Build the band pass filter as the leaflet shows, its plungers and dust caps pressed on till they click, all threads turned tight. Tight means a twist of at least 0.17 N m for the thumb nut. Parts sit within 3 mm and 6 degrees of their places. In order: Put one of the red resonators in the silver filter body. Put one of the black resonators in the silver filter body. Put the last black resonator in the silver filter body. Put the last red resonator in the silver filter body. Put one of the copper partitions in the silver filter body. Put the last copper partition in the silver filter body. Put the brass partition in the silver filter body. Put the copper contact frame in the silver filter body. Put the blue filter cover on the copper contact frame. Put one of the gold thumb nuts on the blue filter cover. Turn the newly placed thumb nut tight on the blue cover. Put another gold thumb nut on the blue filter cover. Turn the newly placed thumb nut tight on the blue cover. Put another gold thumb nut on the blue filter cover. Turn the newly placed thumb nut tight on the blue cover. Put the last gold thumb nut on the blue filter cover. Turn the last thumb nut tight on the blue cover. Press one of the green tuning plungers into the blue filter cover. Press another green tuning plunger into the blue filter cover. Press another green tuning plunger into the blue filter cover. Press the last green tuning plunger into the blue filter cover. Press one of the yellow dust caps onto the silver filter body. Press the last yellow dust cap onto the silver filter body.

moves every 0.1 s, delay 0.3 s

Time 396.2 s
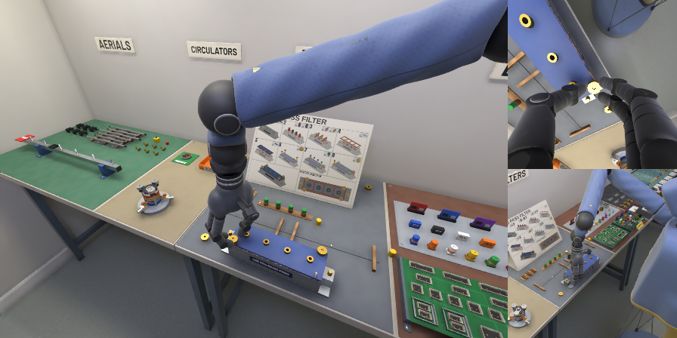C535 R486621347500600500424500435020t500478677i515520678m485521678e587497335

R497499500500452500500
R498499499500451500500
R497499499500452500500e495488495
R498499499500452500500
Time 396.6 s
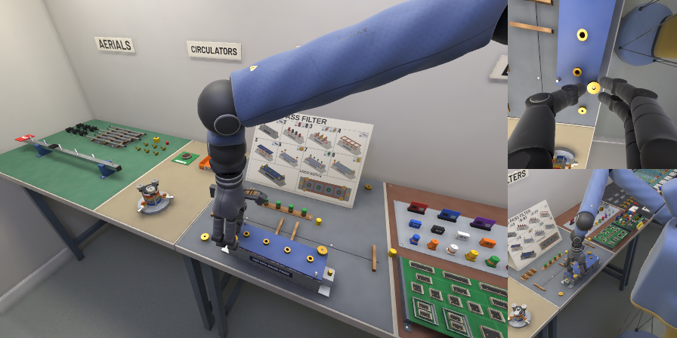C535 R485621348500600500487500401021t500478677i515521678m485521678e584491333

R498499499500452500500
R498499498500451501500e494487493
R498499498501451501500
R498499498501451500500
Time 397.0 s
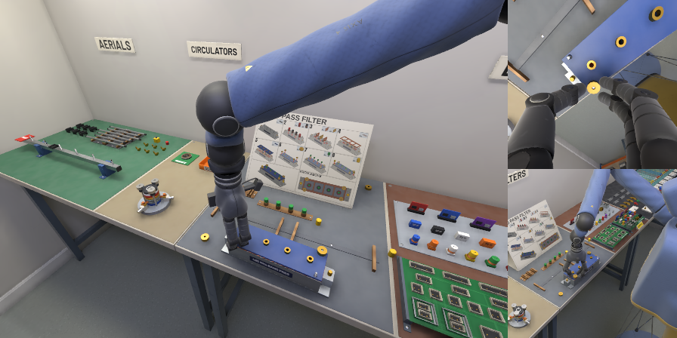C535 R485621348500600499555499417021t500478677i515521678m485521678e581486331

R498499499500450500500
R499499499500449500500e491486492
R499499498500449500500
R499498498500450500500
